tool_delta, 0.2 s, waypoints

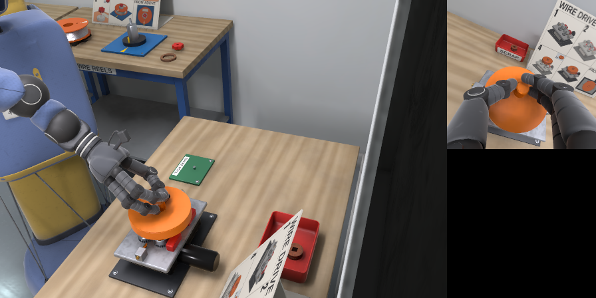R -186 646 665, 76 58 -30, -17 -26 -95, 13, tips 0 -20 177, 15 8 175, -15 22 179. Base. Camera 809, -4 61 79, 100 6 0

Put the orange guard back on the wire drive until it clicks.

R493498506500500500487t500505498i500504501m500489497 B500500500
